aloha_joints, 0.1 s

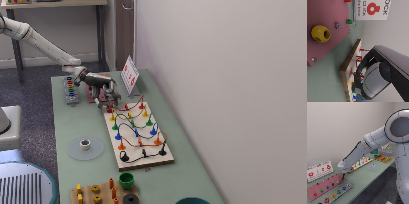R joints -10 8 126 -111 53 50, 622 -114 45, 10 -81 -57, 100 8 5, 0, tips 25 52 155, 26 78 157, 10 65 88, -14 61 79, -31 59 72. Torso joints 333. Base. Camera 387 -1562 1002, 25 81 -53, 96 -27 4
[-0.175, 0.146, 2.202, -1.945, 0.929, 0.872, 0.00, 0.025, 0.052, 0.155, 0.026, 0.078, 0.157, 0.010, 0.065, 0.088, -0.014, 0.061, 0.079, -0.031, 0.059, 0.072, 0.333, 0.000, 0.000, 0.000]

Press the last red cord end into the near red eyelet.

[-0.168, 0.153, 2.200, -1.953, 0.924, 0.881, 0.00, 0.026, 0.059, 0.152, 0.027, 0.072, 0.154, 0.010, 0.065, 0.088, -0.015, 0.061, 0.079, -0.031, 0.059, 0.072, 0.333, 0.000, 0.000, 0.000]
